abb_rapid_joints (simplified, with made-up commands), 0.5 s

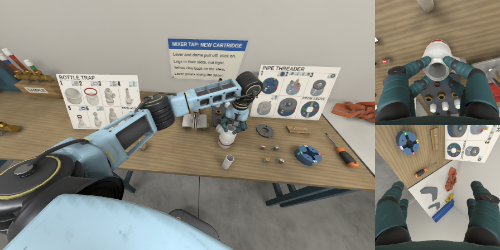R joints 49 67 -19 117 52 -96 21, 535 -398 1191, 67 -23 -71, 74 17 65, 112, tips 19 -66 131, 19 66 131, -19 66 131, -19 -66 131. L joints 73 6 -68 66 -114 101 148, 534 3 986, 0 -1 -100, -6 100 -1, 18, tips 20 16 129, 19 -18 130, -19 -16 130, -19 16 129. Torso joints 741. Base. Head 25 50. Camera 124 31 1436, 58 27 -77, 42 -91 0
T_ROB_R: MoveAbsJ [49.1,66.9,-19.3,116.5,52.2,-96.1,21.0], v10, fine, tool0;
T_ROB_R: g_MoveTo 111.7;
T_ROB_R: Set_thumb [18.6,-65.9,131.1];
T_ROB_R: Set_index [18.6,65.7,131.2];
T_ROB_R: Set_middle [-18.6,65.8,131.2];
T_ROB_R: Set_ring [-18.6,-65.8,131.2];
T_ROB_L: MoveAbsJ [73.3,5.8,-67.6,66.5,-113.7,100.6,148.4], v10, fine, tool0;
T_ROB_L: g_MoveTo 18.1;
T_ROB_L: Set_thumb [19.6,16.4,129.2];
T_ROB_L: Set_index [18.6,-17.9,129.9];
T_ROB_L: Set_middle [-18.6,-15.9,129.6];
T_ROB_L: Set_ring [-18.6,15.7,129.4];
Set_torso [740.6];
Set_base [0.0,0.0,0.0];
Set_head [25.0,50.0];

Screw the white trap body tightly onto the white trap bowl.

T_ROB_R: MoveAbsJ [49.2,66.8,-19.4,116.5,52.1,-96.1,21.0], v10, fine, tool0;
T_ROB_R: Set_thumb [18.6,-65.8,131.2];
T_ROB_R: Set_middle [-18.6,65.7,131.2];
T_ROB_R: Set_ring [-18.6,-65.7,131.2];
T_ROB_L: MoveAbsJ [72.7,5.8,-68.0,66.0,-113.9,99.9,148.0], v20, fine, tool0;
T_ROB_L: g_MoveTo 3.5;
T_ROB_L: Set_thumb [17.6,-10.7,115.1];
T_ROB_L: Set_index [19.6,25.0,97.9];
T_ROB_L: Set_middle [-16.6,24.1,100.6];
T_ROB_L: Set_ring [-16.6,-23.3,101.4];
Set_base [-0.1,-0.1,0.0];
